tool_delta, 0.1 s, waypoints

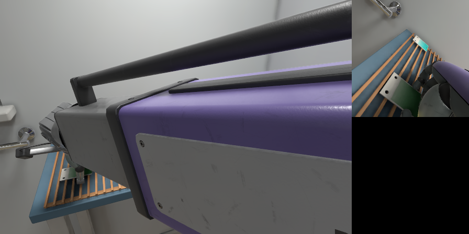R -253 390 448, 0 100 1, -33 -1 95, 19, tips 17 21 105, 17 75 105, 7 35 83, -9 31 75, -18 32 67. Base. Camera 396, 0 45 89, 100 1 0

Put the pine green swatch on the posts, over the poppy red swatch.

R497500482500500500498t500501500i500498500m500500500r500500500l501500500 B500500500
